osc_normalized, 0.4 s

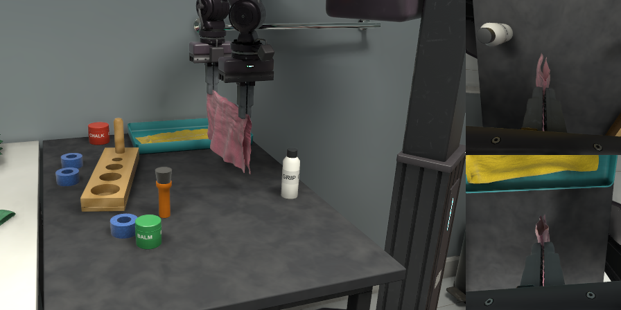R 439 92 190, 0 0 -100, -57 -82 0, 2. L 245 227 190, 0 0 -100, 57 82 0, 2. Base. Camera -348 1125 487, 53 -77 -35, -82 -58 2

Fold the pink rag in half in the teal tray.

[-0.003, -0.002, 0.002, 0.000, 0.000, 0.000, 0.95, -0.002, -0.010, -0.002, 0.000, 0.000, 0.000, 1.00, 0.000, 0.000, 0.000]
